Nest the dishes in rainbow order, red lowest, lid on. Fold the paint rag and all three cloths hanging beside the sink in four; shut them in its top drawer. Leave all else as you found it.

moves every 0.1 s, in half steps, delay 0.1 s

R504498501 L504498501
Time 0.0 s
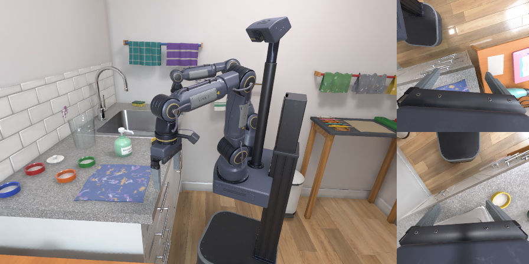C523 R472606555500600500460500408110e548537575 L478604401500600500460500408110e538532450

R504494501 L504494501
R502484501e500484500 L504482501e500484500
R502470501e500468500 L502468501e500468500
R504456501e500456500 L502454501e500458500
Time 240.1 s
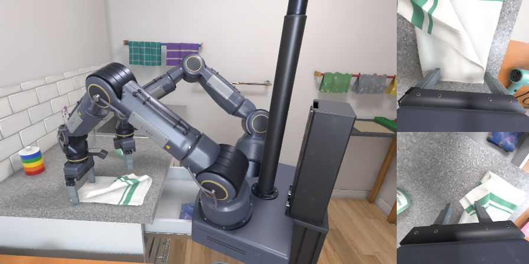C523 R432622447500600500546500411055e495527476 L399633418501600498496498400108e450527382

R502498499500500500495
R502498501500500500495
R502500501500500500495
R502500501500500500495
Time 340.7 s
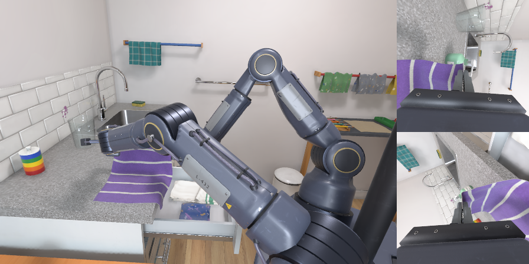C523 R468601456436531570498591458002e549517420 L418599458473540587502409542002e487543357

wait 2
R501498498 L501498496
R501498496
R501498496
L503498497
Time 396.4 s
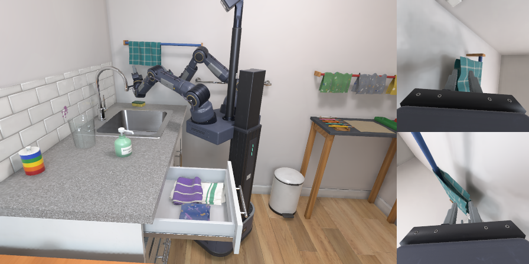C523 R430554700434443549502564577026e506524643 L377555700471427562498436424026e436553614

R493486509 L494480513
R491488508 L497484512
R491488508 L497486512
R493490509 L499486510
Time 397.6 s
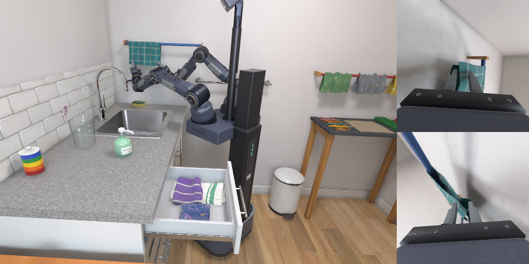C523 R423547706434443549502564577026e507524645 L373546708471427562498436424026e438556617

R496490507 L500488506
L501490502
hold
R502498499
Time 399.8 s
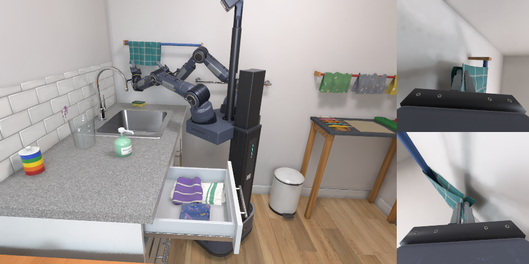C523 R422546708434443549502564577007e506525647 L372545711471427562498436423006e438560619

hold
hold
hold
hold
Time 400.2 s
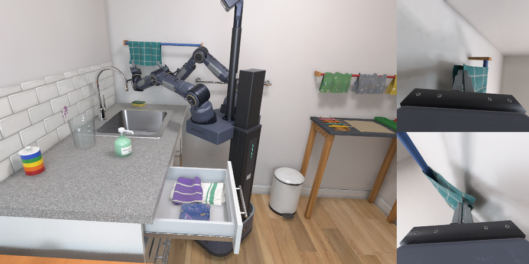C523 R422546708434443549502564577002e506525647 L372545711471427562498436423002e438560619

hold
hold
hold
hold
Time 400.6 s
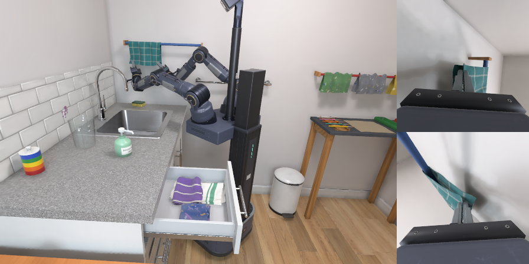C523 R422546708434443549502564577002e506525647 L372545711471427562498436423002e438560619

hold
hold
L503496497
hold
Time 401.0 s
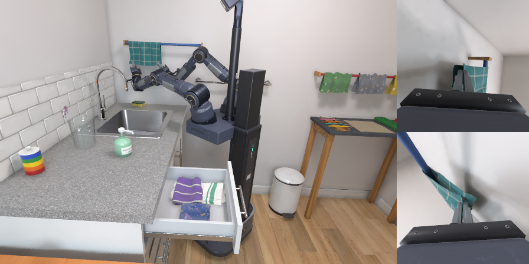C523 R422546708434443549502564577002e506525647 L372545711471427562498436423002e438560619

hold
L504498499
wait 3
R506498493498500501500 L507496491498500501500
R513496485496500501500 L511496482496500501500
R519492470492500500500 L518492468492500500500
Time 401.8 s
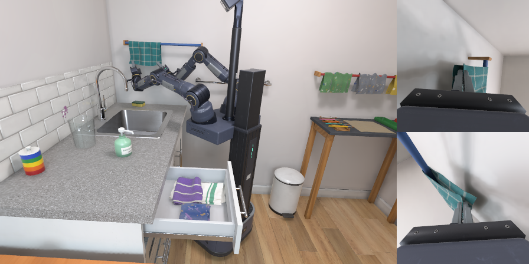C523 R422546708434443550502565576002e506524646 L373545710471427562498435424002e438558619

R526492460487500501500 L525490457487500501500
R531488449483500501500e535460481 L530488446483500501500
R537484444481500501500 L533486441481500501500
R538476446479500500500 L537478444481500501500
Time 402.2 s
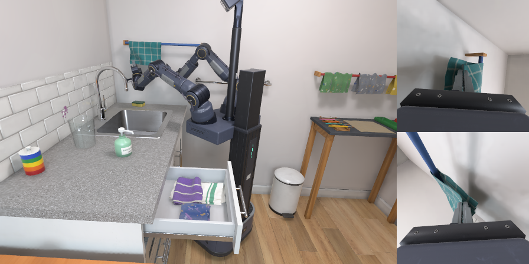C523 R427545700434448555501571570002e512518642 L377544702471433568498429430002e438542610

R539470449479500500500 L541470449479500502500
R543462452477500502500 L543462452475500501500
R544458454475500501500 L544456454475502501500
R542456456475500501500 L544454456475502501500
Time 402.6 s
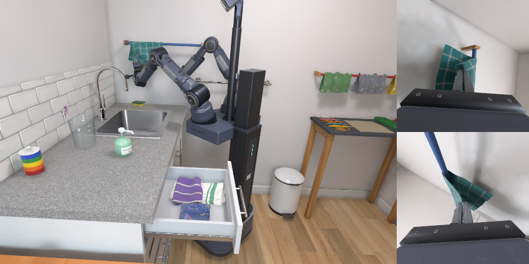C523 R435539689434457562501581558002e525507638 L385538690470445578499419442002e444523598

R539454459475500501500 L541454458475500501500
R534450462473500501500 L536450462472500503500
R531444463473500501500 L531444465470500502500
R526440466472500503500 L526440468471500500500
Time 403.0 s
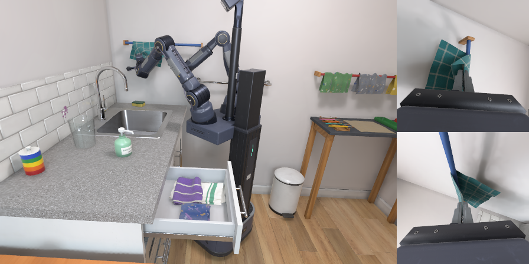C523 R442530680435469569501591541002e541498637 L393529681471460587499409458002e455508584

R523438469470500502500 L523438469471500500500
R521438471471500500500 L521438471470502502500
R521438471473500501500 L521436469472502503500
R518446472475500501500 L518444472475500501500
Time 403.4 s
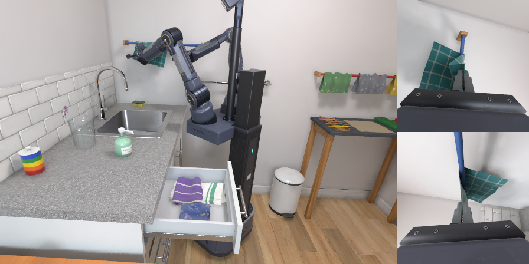C523 R447517673435484574501598521002e556493639 L397516674472480594499402479002e467499569

R515456477479500500500 L515454477479500500500
R511466484485500502500 L511466484483500501500
R509480490491500502500 L509480490489500501500
R507488496496500501500 L505490495
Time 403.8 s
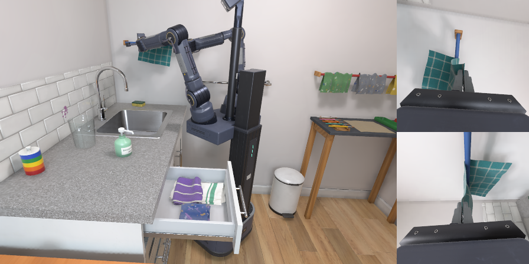C523 R450507668435496576500600506002e562492641 L400506669471494596500400494002e473497561

L505496497498500499500
hold
hold
hold
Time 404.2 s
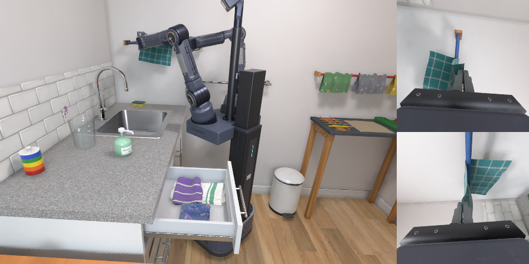C523 R450506668435497576500600504002e563492642 L400505669471497596500400497002e474497560

hold
hold
L504498501
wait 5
B494502500
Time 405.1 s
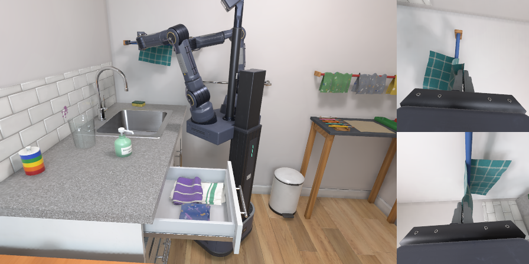C523 R450506668435497576500600504002e563492642 L400505669471497596500400497002e474497560

B483506501
B471510502
B460513503
L505498495 B450515504
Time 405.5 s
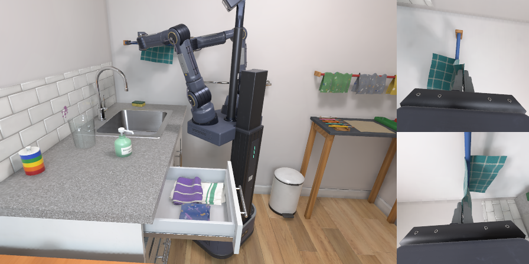C523 R453506662434497575500600504002e566492636 L403505663471497596500400497002e478497553

B444517504
R502500501 B441519505
B439520505
B440520505
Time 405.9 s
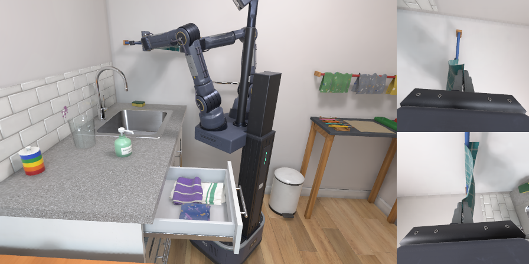C523 R463506642434497575500600504002e577492614 L413505642470497595500400496002e490497531

B442519504
B449516504
B456514503
B467511502
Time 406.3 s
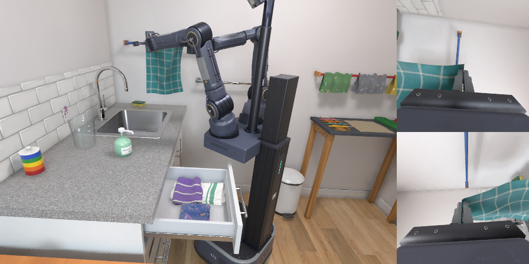C523 R475506614432497574500600504002e589492592 L425505614469497595500400497002e502497508

B479507502
B490503501
B496503501
B495506501
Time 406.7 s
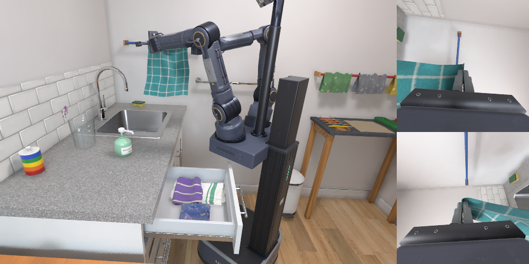C523 R480506604432497573500600504002e594492583 L431505604468497595500400496002e508497498

B491510501
B487515502
B483520503
B480524504
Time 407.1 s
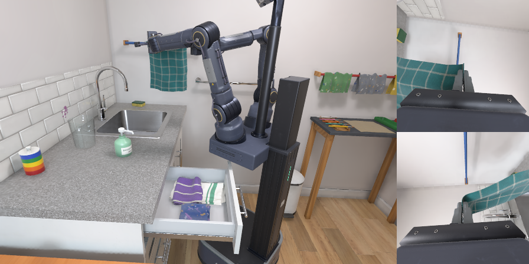C523 R479506601432497573500600504002e593492577 L430506600468497595500400497002e508497492

B476528504
B473532505
B469536506
B466539506
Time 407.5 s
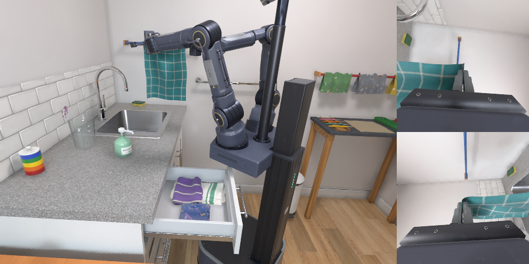C523 R478506583431497572500600504002e592492562 L428506581467497594500400497002e508497475

B463543506
B460546507
B458548508
B455551508
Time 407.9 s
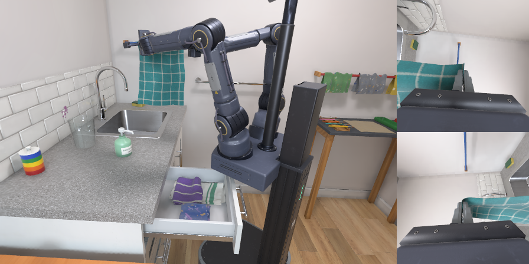C523 R477506560430497571500600504002e591492539 L427505558465497594500400497002e508497451

B455552508
B452555508
B452555508
B451557509
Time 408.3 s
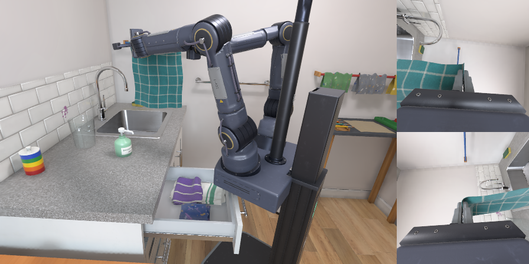C523 R476506529428497569500600504002e591492509 L426505525463497593500400497002e510497419

B451556509
B451556509
B452555509
B453555508
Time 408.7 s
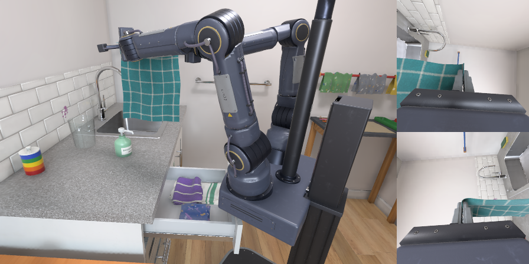C523 R475506489426497567500600504002e591492477 L426505484460497592500400497002e512497385

B453554508
B455552508
B457550508
B457550508
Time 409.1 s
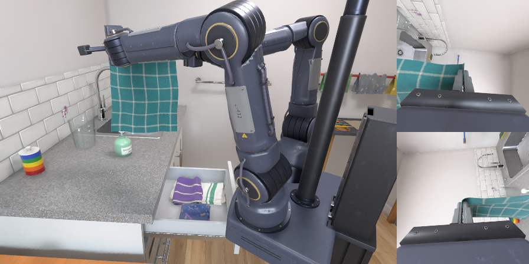C523 R475506456424497565499600504002e591492447 L426505449458497591500400496002e515497353

B460546507
B463543506
B465540506
B469536506
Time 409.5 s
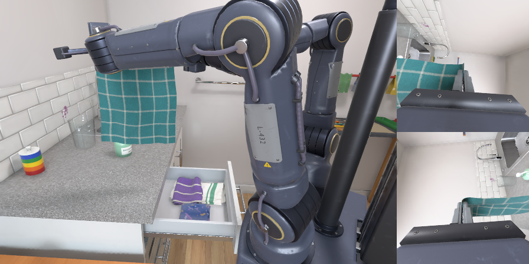C523 R477506427423497564499600504002e592492420 L428505420456497590500400497002e518497325

B471533505
B475529504
B478525504
B483520504
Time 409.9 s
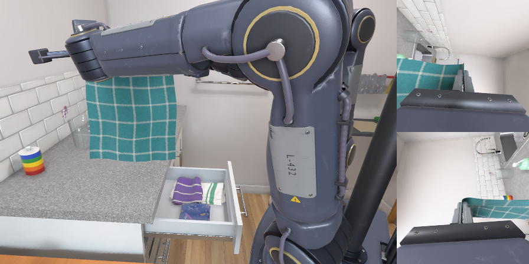C523 R478506407422497563499600504002e594492401 L429505399455497589500400497002e521497305

B486516503
B490512502
B494507501
hold
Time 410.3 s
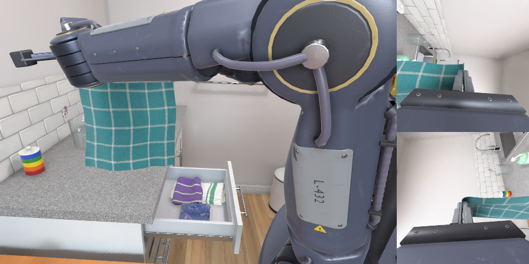C523 R479506396421497562499600504002e595492392 L430505388454497589500400497002e523497295

hold
hold
hold
hold
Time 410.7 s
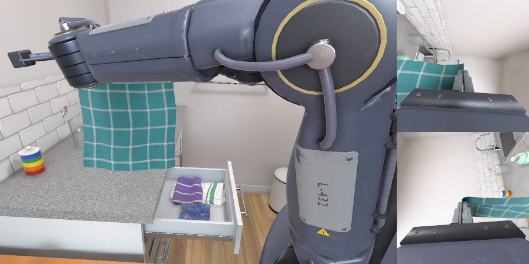C523 R479506396421497562499600504002e595492391 L430505387454497589500400497002e523497294

hold
hold
hold
hold
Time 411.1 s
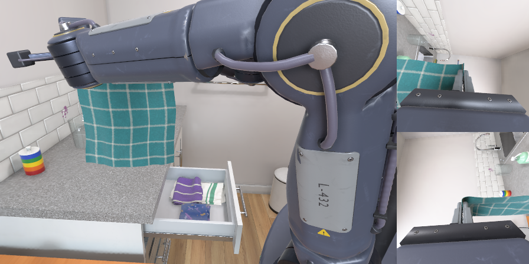C523 R479506395421497562499600504002e595492391 L430505387454497589500400497002e523497294

hold
hold
hold
hold
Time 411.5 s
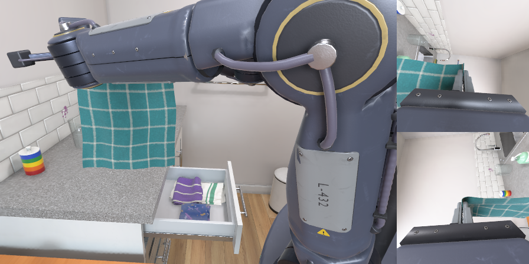C523 R479506395421497562499600504002e595492391 L430505387454497589500400497002e523497294

hold
hold
hold
hold
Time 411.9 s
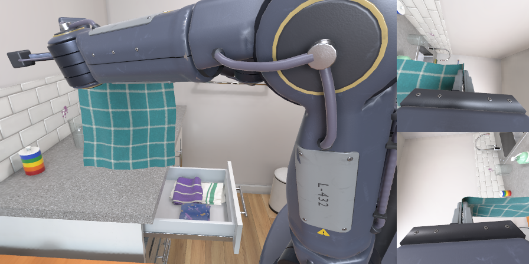C523 R479506395421497562499600504002e595492391 L430505387454497589500400497002e523497294

hold
hold
hold
hold
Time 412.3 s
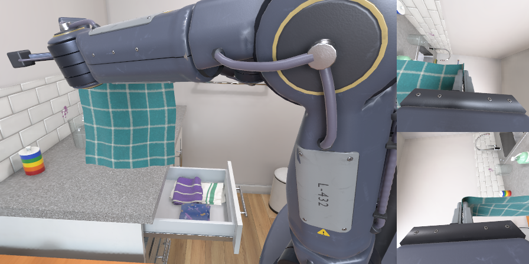C523 R479506395421497562499600504002e595492391 L430505387454497589500400497002e523497294

hold
hold
hold
hold
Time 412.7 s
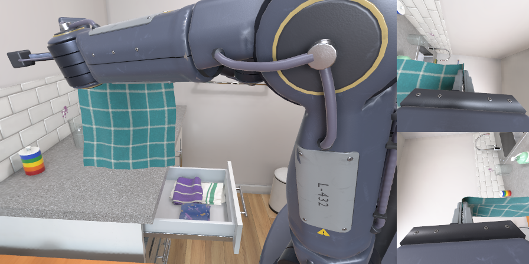C523 R479506395421497562499600504002e595492391 L430505387454497589500400497002e523497294

hold
R502506501500502500500 L501506502
R498516499 L497516503500502500500
R492530498498506499500 L491530508498506499500
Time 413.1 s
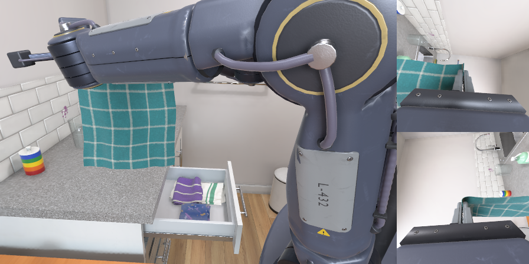C523 R479507395422497562499600504002e594492391 L430506387454497589500400497002e523497294

R490540499496508501500 L487538511498508501500
R488548499496508501500 L484546512496508501500
R488552499498510499500 L484550512496508499500
R488554499498510499500 L486550513498508499500
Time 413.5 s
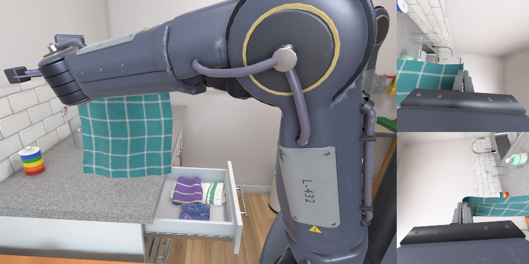C523 R476515395425498566499600502002e589493387 L426514389458498591500400498002e518498298

R486554498496510501500 L486552513498510501500
R487554496496510501500 L485552515496510501500
R487554496496510499500 L484552514496508499500
R488554499496510499500 L484552514498508499500
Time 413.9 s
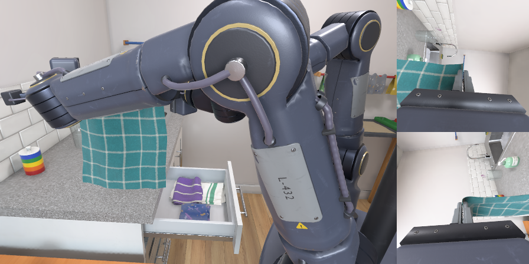C523 R472527394430500571499600500002e580496380 L422526392465501594500400501002e510501303

R488552499496508501500 L485552515498508501500
R489548501496506501500 L487550515496508501500
R494542507496506499500 L490544514496508499500
R499538510496504499500 L494538515
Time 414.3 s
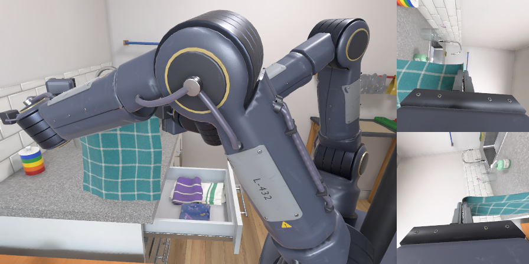C523 R469538394434502575500600497002e572500375 L418537395470503595500400503002e502506308

R501532513 L497534518498502501500
R503528518498500501500 L503530520496502501500
R504526522496500501500 L505528520
R506526524 L504526522496500501500
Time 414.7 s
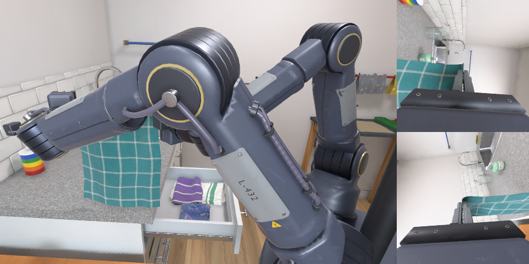C523 R468546397436504577500600495002e568502374 L417545398473505596500400505002e498509312

R505522526496502499500 L504524524
R504518528496500501500 L504518528496500501500
R506514531496500501500 L506516531
R505514533 L507514533496500501500
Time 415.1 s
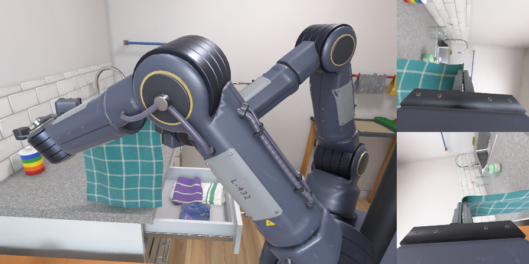C523 R468551401436506577500600492002e567502376 L417550402473507596500400507002e496511315

R505512533496500501500 L507512533
R505514533 L505512535496500501500
R505512533 L503512532
R505512533496500499500 L505514533496500499500
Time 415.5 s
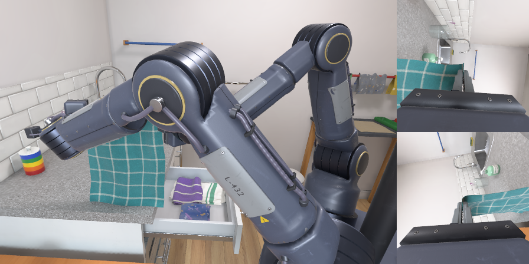C523 R469554409436508577499599489002e566502379 L417554410473510596501401510002e494513319

R505512533 L505512533
R505514533496500501500e496502507 L507514533496500501500
R504516530496500501500 L505516533496498501500
R506520531496500501500 L503518532496498501500
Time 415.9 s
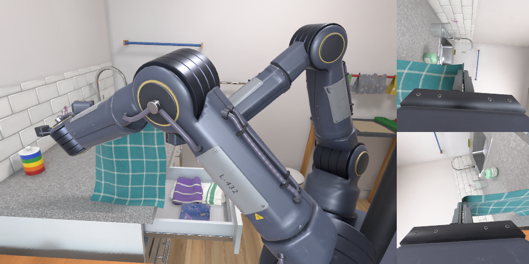C523 R469557416436510576500599487002e566502382 L418557417473512596500401513002e493515324

R505524535494500500500 L505522533494500500500
R505530535494500500500 L505526533494500500500
R505532535492500500500 L505532535493500502500
R505534535492500500500 L505534535491500502500
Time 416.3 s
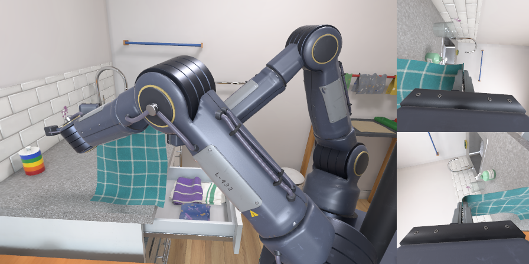C523 R469562422436512576499599484002e564502384 L418561424473515595500401516002e492518329

R505534535491500502500 L505534535492500500500
R505536533491500502500 L505536533492500500500
R505536533492500500500 L505536533491500502500
R505536533492500500500 L505536535491500502500
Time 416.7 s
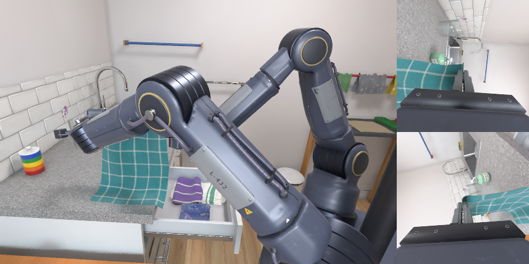C523 R469569429436516575499598478002e561504388 L418569431473521594501402521002e490522335

R505536535491500502500 L507536535492500500500
R505536535491500502500 L505536535492498500500
R505534533492500500500 L505534533493498502500
R505534533492500500500 L505534533493500502500
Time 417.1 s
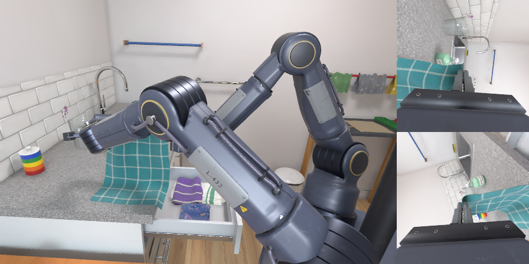C523 R470579438436521574498596471002e558506392 L418578439473527592501404528002e490527341

R505536533494500500500 L505536533492500500500
R503536532494500500500 L503536532492500500500
R503534532492500500500 L505534533492500500500
R503534532491500502500 L505534533492500500500
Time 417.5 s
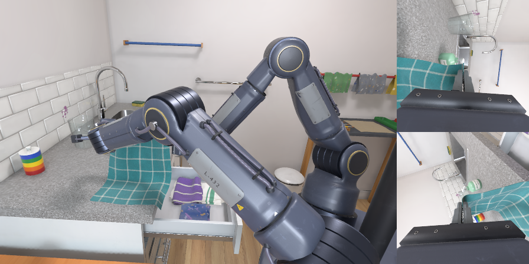C523 R470587445436525573499594466002e554509396 L419586447473532591501406534002e490533348

R505534533491500502500 L505534533491500502500
R504532530492500500500 L503534532491500502500
R504532530492500500500 L504532530494500500500
R504524524 L504524522496500501500
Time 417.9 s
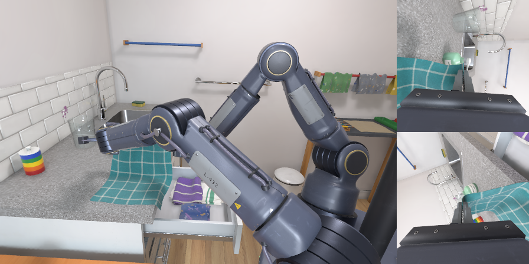C523 R470594452436529571498592460002e551512401 L419594454473538589502408540002e491540356

R504516516496500501500 L502518513496498501500
R503506505 L505506505
L504500501
L502498499
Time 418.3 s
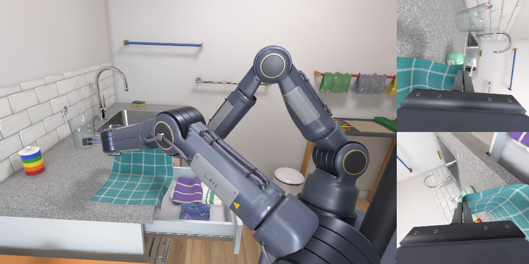C523 R471598456436532570498590457002e550514404 L419598458472540587502409542002e491545359

hold
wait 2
L501498496
R501498498 L502498494
hold
